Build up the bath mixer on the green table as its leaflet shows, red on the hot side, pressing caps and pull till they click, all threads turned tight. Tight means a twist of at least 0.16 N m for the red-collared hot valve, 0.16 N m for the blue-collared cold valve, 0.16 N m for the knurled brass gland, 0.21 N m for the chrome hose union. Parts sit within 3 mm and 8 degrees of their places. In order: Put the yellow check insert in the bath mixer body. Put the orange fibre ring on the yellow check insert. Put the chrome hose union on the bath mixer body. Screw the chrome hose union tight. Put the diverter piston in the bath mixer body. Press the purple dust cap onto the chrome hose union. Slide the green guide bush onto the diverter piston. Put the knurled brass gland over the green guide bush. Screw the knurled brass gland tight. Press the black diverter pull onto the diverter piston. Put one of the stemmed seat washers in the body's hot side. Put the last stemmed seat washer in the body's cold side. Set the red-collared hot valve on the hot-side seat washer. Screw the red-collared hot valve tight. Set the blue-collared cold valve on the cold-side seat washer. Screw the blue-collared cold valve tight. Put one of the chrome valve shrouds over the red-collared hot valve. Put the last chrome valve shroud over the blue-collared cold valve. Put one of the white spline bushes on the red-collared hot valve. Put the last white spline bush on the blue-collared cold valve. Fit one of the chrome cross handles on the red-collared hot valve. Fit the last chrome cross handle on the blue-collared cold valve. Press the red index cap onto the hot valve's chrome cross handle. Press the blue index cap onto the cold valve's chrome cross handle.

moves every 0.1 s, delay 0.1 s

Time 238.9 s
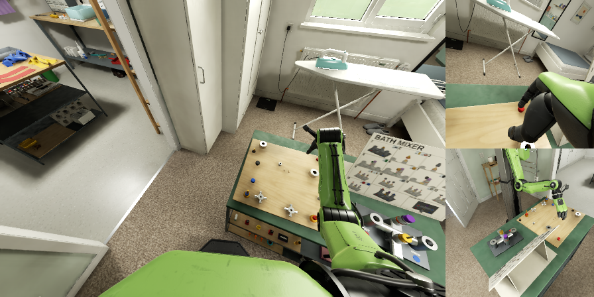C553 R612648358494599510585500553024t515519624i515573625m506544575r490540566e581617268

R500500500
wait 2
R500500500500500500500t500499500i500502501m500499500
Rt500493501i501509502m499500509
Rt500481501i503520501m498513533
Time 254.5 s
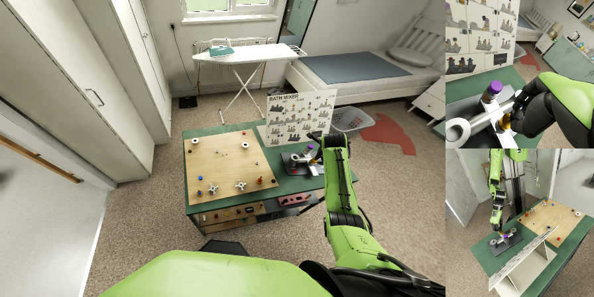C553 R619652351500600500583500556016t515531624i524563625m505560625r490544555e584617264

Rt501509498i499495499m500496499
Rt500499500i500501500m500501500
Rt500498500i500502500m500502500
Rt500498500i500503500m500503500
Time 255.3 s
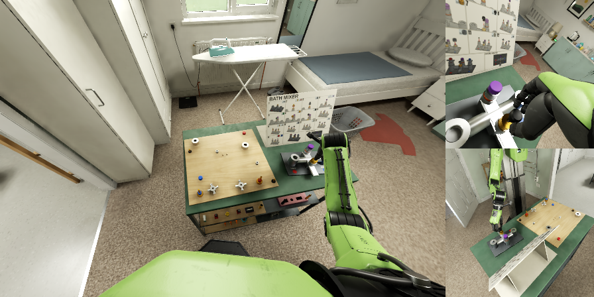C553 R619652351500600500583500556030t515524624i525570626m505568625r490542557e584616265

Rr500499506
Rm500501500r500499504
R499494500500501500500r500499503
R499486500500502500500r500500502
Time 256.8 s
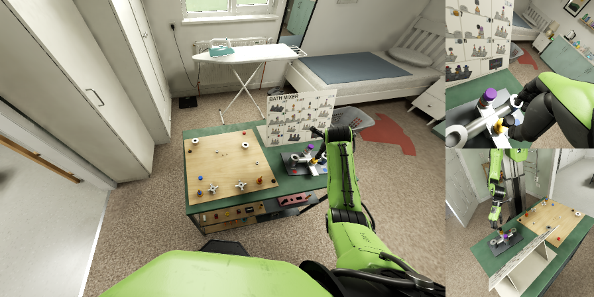C553 R619645351500600500584500554039t515518625i523577627m506567623r490540566e585615266

Rt500477497i494520496m501487463
Ri495510497m501499480
Rm501499491
Rm500500496
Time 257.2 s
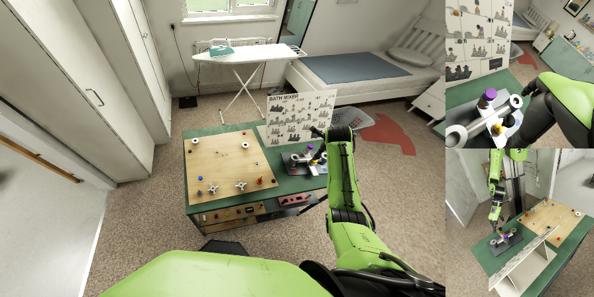C553 R619645351500600500584500554070t515489623i516605624m506544578r490540566e585615266

hold
Rm500500499
R492502497500498500500t500512501i500485502
R477506491500495500500t500516501i500482502
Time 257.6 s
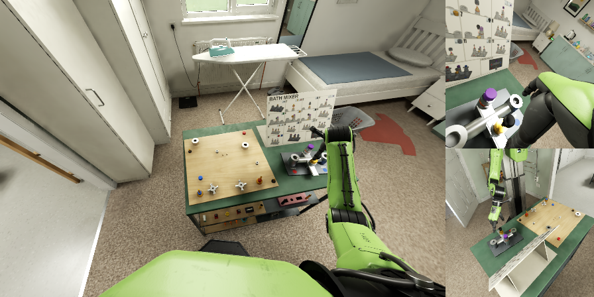C553 R619645351500600500584500554071t515488623i515605623m506544574r490540566e585615266

R464511485500491500500t500514501i500484501
R456513482500488500500t500512500i500488500
R453514481500485500500t500513500i500488500
R452514481499484500500t500513500i500488500
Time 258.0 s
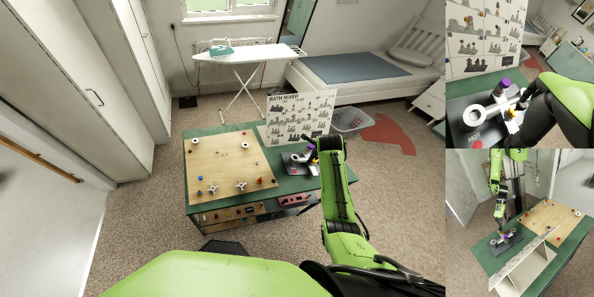C553 R604649345500600500576499565042t515507625i515584625m506544574r490540566e579623256

R452514481499483500500t500511500i500488500
R452514482500483501500t500509500i500488500
R452514482500482501500t500509500i500493500
R452514482500482500500t501509500i500494500
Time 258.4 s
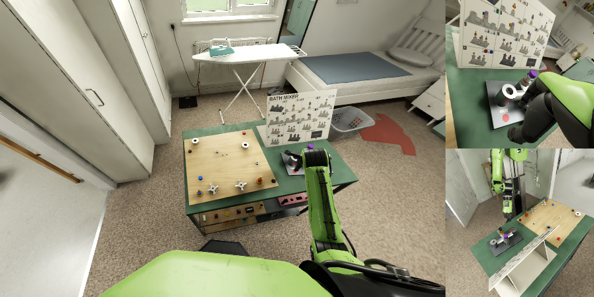C553 R588654338501600500561500579023t515519625i515571626m506544574r490540566e572629248

R456513484500483500500t500503499i500495499
R463512486500486501500t501513496i502483495m500500498r500500498
R474508491500490501500t500501500i500498500m500499500r499500500
R486504495t501511498i501492498m500500498r500500498
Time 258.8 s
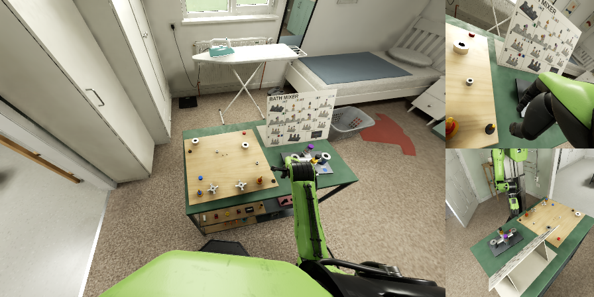C553 R569659331500600500539499592004t515531623i516557623m506544573r490540565e560634237

Rt500496502i499508503m500500501r500500501
Rt500498501i499506501
hold
hold
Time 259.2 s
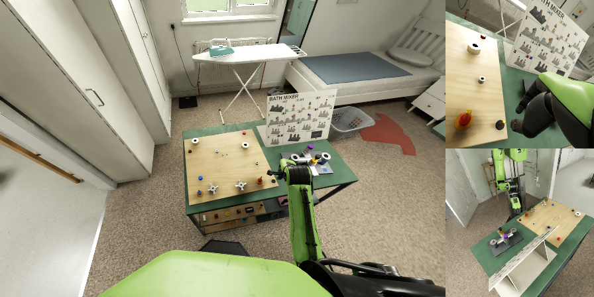C553 R567660330500600500536500593007t515531624i516562625m506544574r490540566e559634237

hold
hold
R500500501
hold
hold
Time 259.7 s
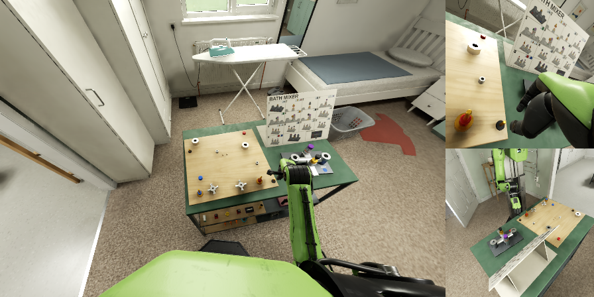C553 R567660330500600500537500593009t515529624i515564625m506544574r490540566e559634237

hold
R499509500500499500500
R498518501500498500500
R498525501499497500500
R499526501
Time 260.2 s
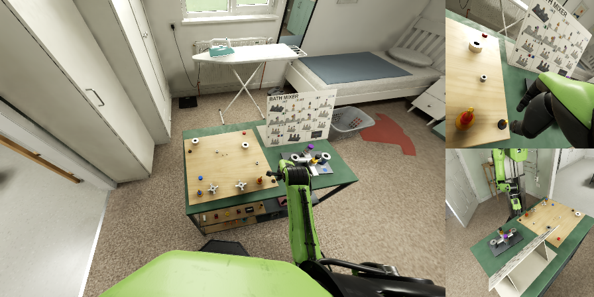C553 R567664331500600500535500594009t515529624i515564625m506544574r490540566e558635236

R500524501500498500500
R500519500
R500511500
hold
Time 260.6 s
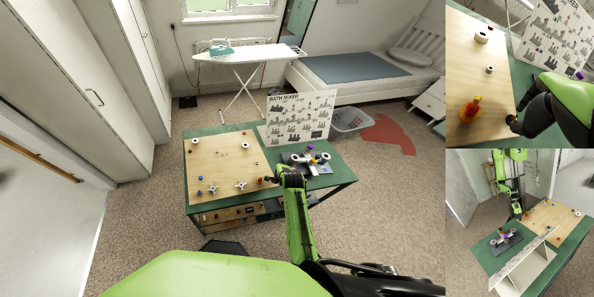C553 R566673331500600500533500595009t515529624i515564625m506544574r490540566e556635235

hold
hold
Rt500505500i500496500
hold
Rt500505500
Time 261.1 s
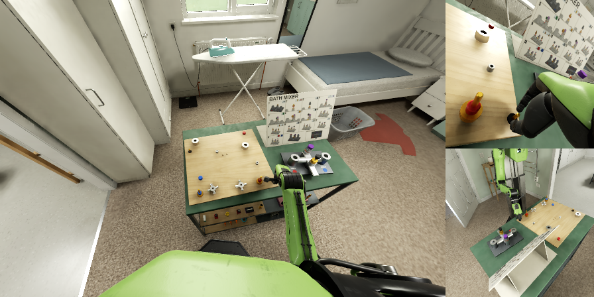C553 R566674331500600500533500595007t515531624i515563625m506544574r490540566e556635235

Rt500504500i501496500
Rt500504500i501496500
Rt499504500i500496500
Rt499504500i500496500
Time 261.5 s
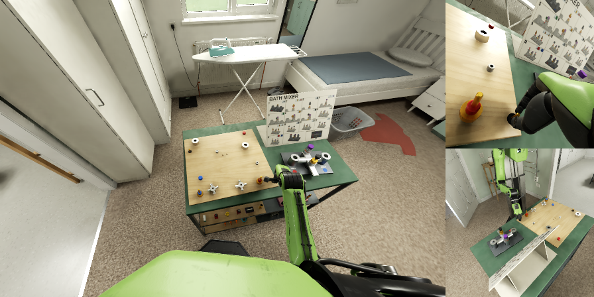C553 R566674331500600500533500595000t515537624i516558625m506544574r490540566e556635235

Ri500501500
Rt501503499i501496499r500500499
Rt501506497i501493497m500500497r500500497
hold
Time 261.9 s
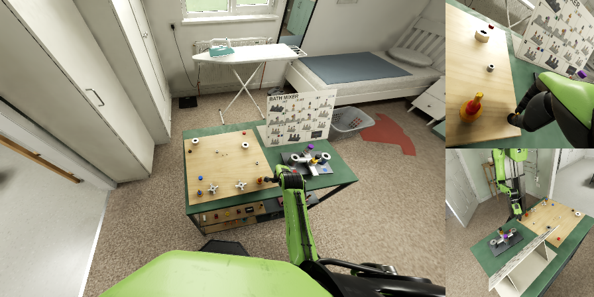C553 R566674331500600500533500595000t515538625i516557626m506544574r490540566e556635235

Rt501507498i501492498m500500497r500500497
Ri501494498m500500497r500500497
Rm500500497
Rm500500497r500500497
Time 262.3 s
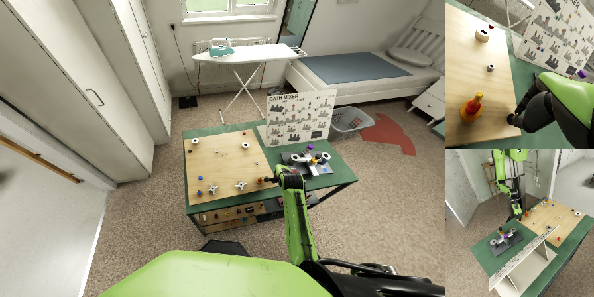C553 R566674331500600500533500595000t515538624i516556625m506544570r490540561e556635235

R501491501500501500500
R503475503500502500500m500500497r500501498
R511466511500506500500
R524468522500510500500
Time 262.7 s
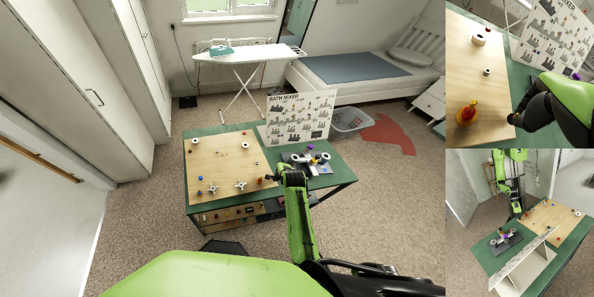C553 R567668332500600500535500594000t515538624i516556625m507544567r490541559e557635236

R535476532500513500500m500501498r500501499
R541482537500513500500
R543486538500513500500
R543487537500512500500
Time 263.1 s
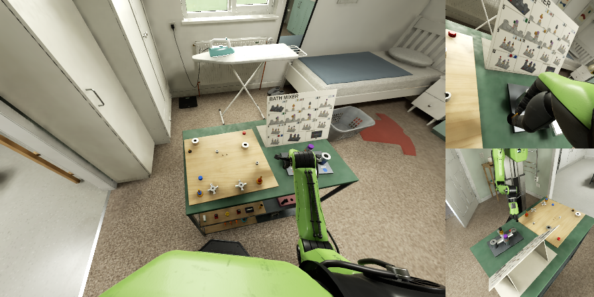C553 R581659345500600500551500586000t515538624i516556625m507545565r490542558e565631250

R539491533500510500500
R532499526500506499500
R522503517501503499500
R511502507
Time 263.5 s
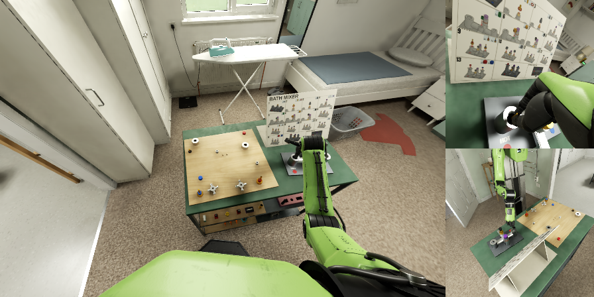C553 R596657357500600499561501579000t515538624i516556625m507545564r490542558e571623265

hold
R500500499500500500500
hold
R500500500
